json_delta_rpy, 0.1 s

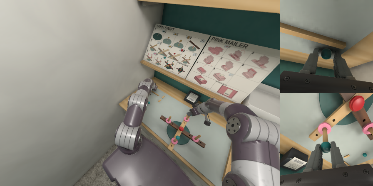R 527 24 166, 14 26 -95, -87 49 0, 24. L 660 464 27, 56 11 -82, -19 98 0, 39. Base. Camera 0 57 815, 47 46 -75, 70 -72 0

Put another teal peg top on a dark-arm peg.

{"right": {"grip": 0.00}, "left": {"position": {"x": 0.3, "y": 0.3, "z": 0.3}, "grip": 0.00}}
